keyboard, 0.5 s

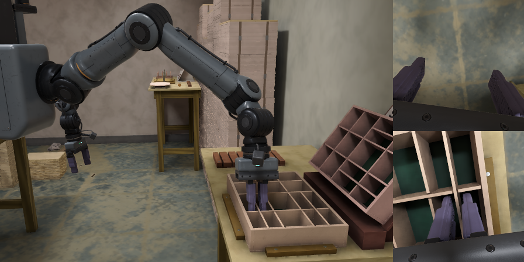R 144 395 740, 2 97 -25, -100 0 -7, 16. L -523 544 1429, 14 99 -2, -23 1 -97, 94. Base. Camera 1291, 0 26 97, 100 1 0

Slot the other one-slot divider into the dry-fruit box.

R> r17 z3
